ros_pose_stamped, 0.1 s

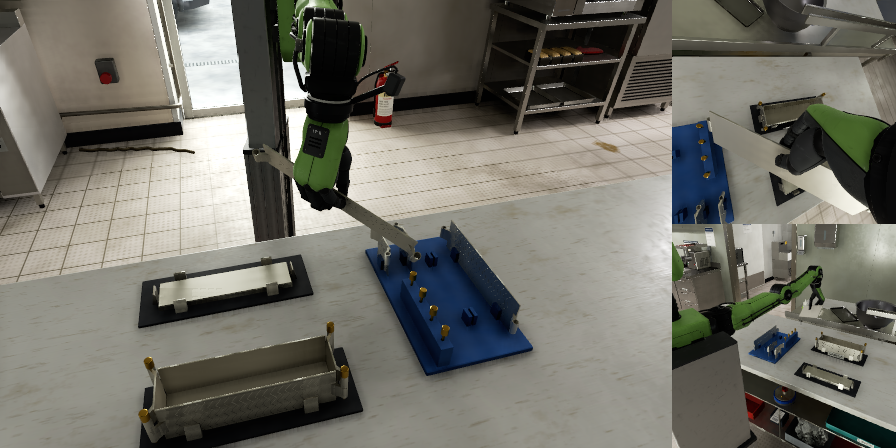R 147 -787 328, 22 44 -87, -44 -75 -49, 0, tips 15 40 124, 20 54 125, 4 53 125, -12 51 121. Base. Camera 161 -1375 712, -3 80 -60, 100 4 0
pose: {position: {x: 0.1468, y: -0.7872, z: 0.3275}, orientation: {x: -0.935, y: 0.250, z: -0.050, w: 0.247}}
gripper: {position: 0.0000}
thumb: {thumb_x: 0.0153, thumb_y: 0.0405, thumb_z: 0.1237}
index: {index_x: 0.0203, index_y: 0.0536, index_z: 0.1255}
middle: {middle_x: 0.0041, middle_y: 0.0527, middle_z: 0.1250}
ring: {ring_x: -0.0121, ring_y: 0.0512, ring_z: 0.1214}
base: {forward: 0.0000, left: 0.0000, turn_left: 0.000}

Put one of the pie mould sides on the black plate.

pose: {position: {x: 0.0957, y: -0.7872, z: 0.3356}, orientation: {x: -0.942, y: 0.185, z: -0.095, w: 0.262}}
thumb: {thumb_x: 0.0163, thumb_y: 0.0575, thumb_z: 0.1167}
index: {index_x: 0.0198, index_y: 0.0414, index_z: 0.1204}
middle: {middle_x: 0.0039, middle_y: 0.0484, middle_z: 0.1224}
ring: {ring_x: -0.0123, ring_y: 0.0497, ring_z: 0.1205}
